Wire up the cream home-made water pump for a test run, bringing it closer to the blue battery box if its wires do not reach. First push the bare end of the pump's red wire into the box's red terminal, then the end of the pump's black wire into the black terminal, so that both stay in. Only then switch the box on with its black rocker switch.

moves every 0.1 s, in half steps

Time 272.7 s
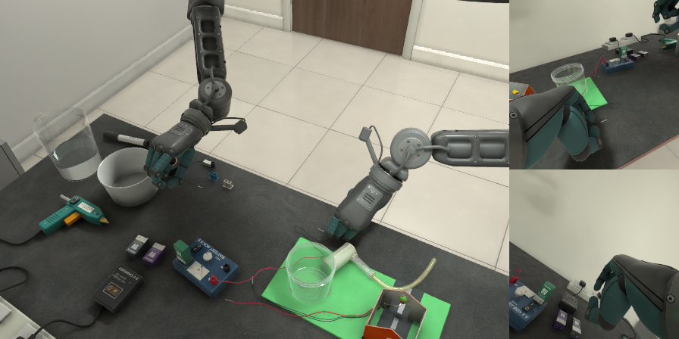C545 R449655394465574443461433437005t518532606i518561608m506543574r490540566e469600520 L532682389469593521559501581002t518466606i518441608m506457574r490460566e649619380

L494502501
L490504502
L489504505
L491504504500498500500
L490506502
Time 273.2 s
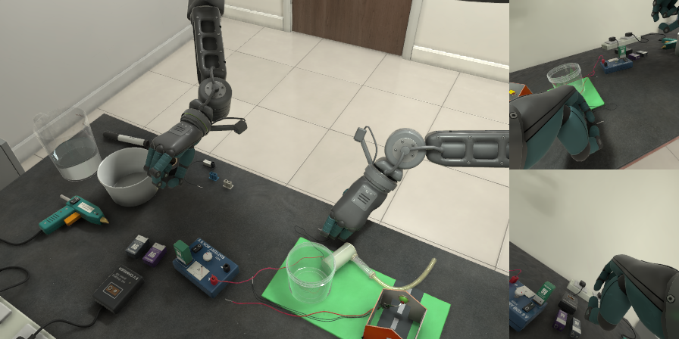C545 R449655394465574443461433437005t518532606i518561608m506543574r490540566e469600520 L530683390469593521558500582002t518466606i518441608m506457574r490460566e647620381

L492506502
L492504502
L494504501
L494506499
L495506497
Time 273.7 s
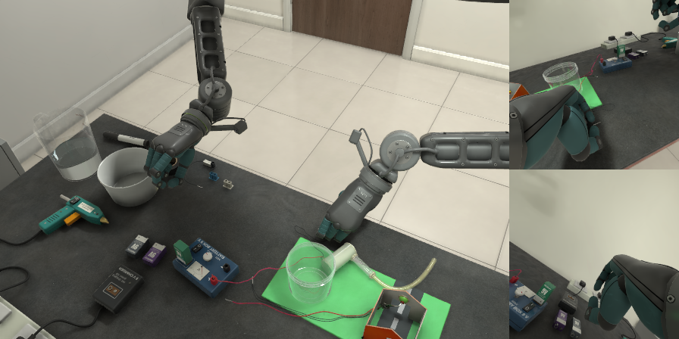C545 R449655394465574443461433437005t518532606i518561608m506543574r490540566e469600520 L528685390469593521558500582002t518466606i518441608m506457574r490460566e645621382

L497506497
L499506496
L500504498
L498504499
L498506499
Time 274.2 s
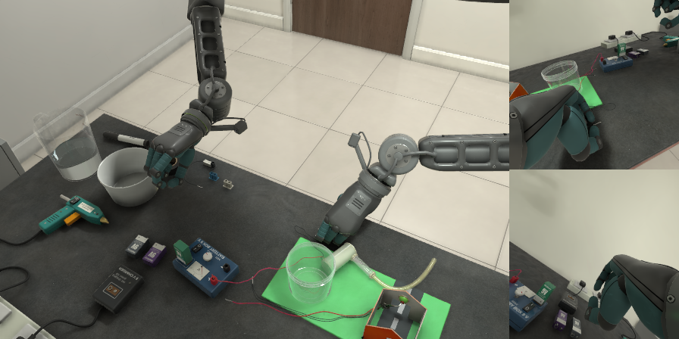C545 R449655394465574443461433437005t518532606i518561608m506543574r490540566e469600520 L528686390469593521558500582002t518466606i518441608m506457574r490460566e645621382

L498506499
L497506497
L497506497
L497506497
L500500500
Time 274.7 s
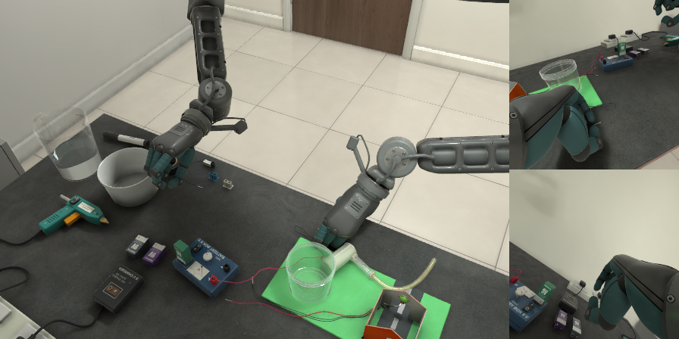C545 R449655394465574443461433437005t518532606i518561608m506543574r490540566e469600520 L527687389469593521558500582002t518466606i518441608m506457574r490460566e644621382

L502500501t500500501
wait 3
L500500500
hold
L500502500t499500501
hold
hold
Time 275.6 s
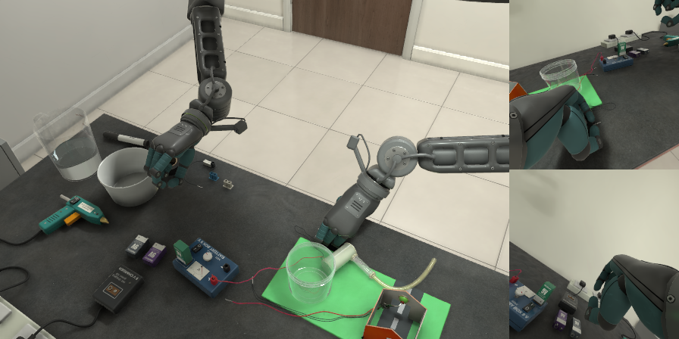C545 R449655394465574443461433436005t518532606i518561608m506543574r490540566e469600520 L527687389469593521558500582001t518465606i518441608m506457574r490460566e644621382

Lt500496500i501505500
L500504500
Li501505500
Li500505500
Lt499499500
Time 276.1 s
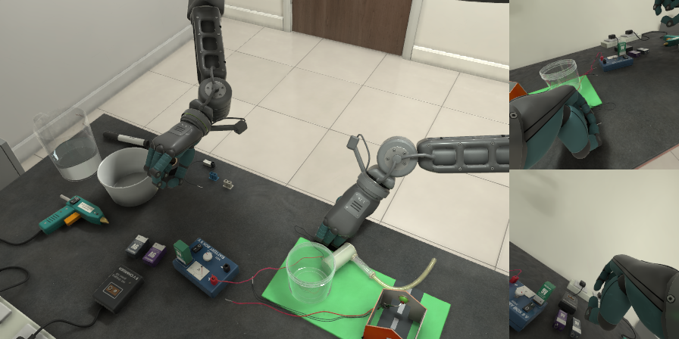C545 R449655394465574443461433437005t518532606i518561608m506543574r490540566e469600520 L527687389469593521558501582000t518461606i519447608m506457574r490460566e644621382

Lt499497500
hold
Lt499496500
Lt500499499i501503498r500500499
Lt500496497i501506496m500500498r500500497
